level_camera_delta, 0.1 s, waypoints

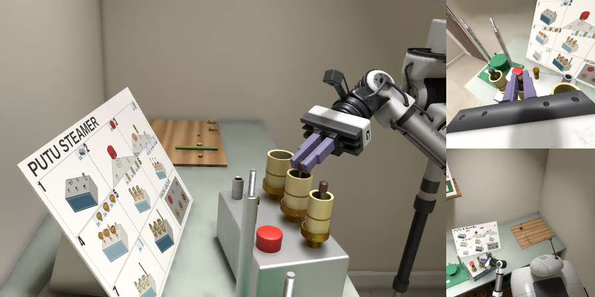R 146 259 612, -66 42 -62, -68 0 73, 11. Camera 473, 2 37 93, 100 -6 0

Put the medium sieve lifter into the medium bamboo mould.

R500501500502501498512
